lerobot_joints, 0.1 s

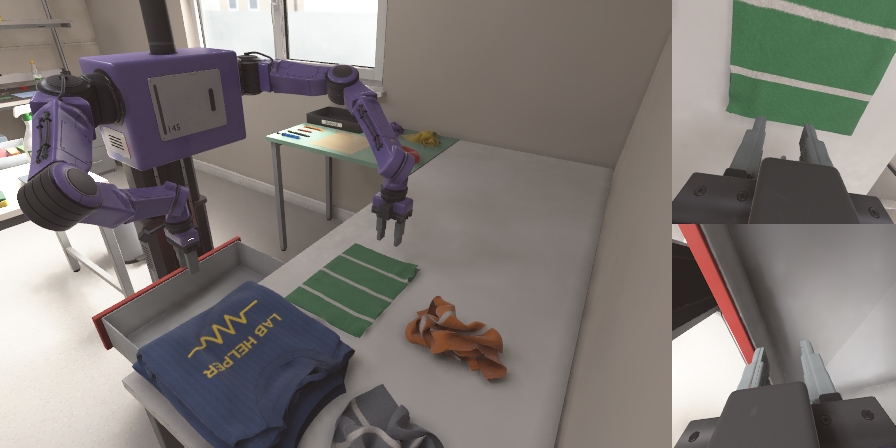R joints 74 32 42 137 -123 -81 61, 166 -123 781, 2 0 -100, 100 -7 2, 38. L joints 90 30 62 66 -56 -77 -33, 604 222 872, 0 0 -100, -100 -3 0, 41. Torso joints 818. Base. Camera 1010 -548 1416, -52 69 -50, 79 61 0
{"right_j1.pos": 74.0, "right_j2.pos": 31.6, "right_j3.pos": 41.7, "right_j4.pos": 136.7, "right_j5.pos": -122.9, "right_j6.pos": -80.6, "right_j7.pos": 60.9, "right_grip.pos": 41, "left_j1.pos": 89.8, "left_j2.pos": 29.7, "left_j3.pos": 62.3, "left_j4.pos": 66.0, "left_j5.pos": -56.5, "left_j6.pos": -76.5, "left_j7.pos": -33.0, "left_grip.pos": 44, "t1.pos": 817.7, "forward.pos": 0.0, "left.pos": 0.0, "turn_left.pos": 0.0}

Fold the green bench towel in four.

{"right_j1.pos": 79.4, "right_j2.pos": 32.7, "right_j3.pos": 46.6, "right_j4.pos": 132.1, "right_j5.pos": -113.4, "right_j6.pos": -74.4, "right_j7.pos": 53.7, "right_grip.pos": 43, "left_j1.pos": 89.9, "left_j2.pos": 30.1, "left_j3.pos": 62.5, "left_j4.pos": 66.8, "left_j5.pos": -57.3, "left_j6.pos": -76.1, "left_j7.pos": -34.6, "left_grip.pos": 44, "t1.pos": 817.6, "forward.pos": 0.0, "left.pos": 0.0, "turn_left.pos": 0.0}
